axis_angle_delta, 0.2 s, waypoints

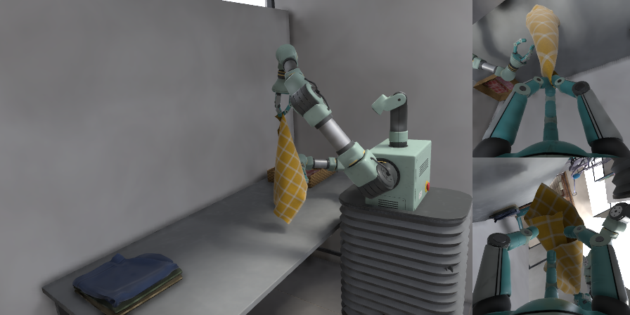R 494 -4 955, -34 92 -17, -62 -8 78, 48, tips 0 -32 146, 28 16 147, -28 16 147. L 469 121 1315, 20 -4 -98, -8 100 -5, 0, tips 0 7 148, 4 -7 147, -5 -5 147. Base. Camera -322 1380 1492, 63 -74 -24, -77 -63 -8

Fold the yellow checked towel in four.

right position: 0.0 -0.1 0.0; rotation: -0.46 0.80 -0.39 1.4; gripper: 4.8; index: 0.0 0.0 0.0; middle: 0.0 0.0 0.0
left position: -0.1 0.1 0.0; rotation: 0.38 -0.05 -0.92 0.7; gripper: 5.4; thumb: 0.0 -3.6 -2.9; index: -3.7 2.6 -4.3; middle: 3.8 2.4 -4.3
base: 0.0 0.0 0.0
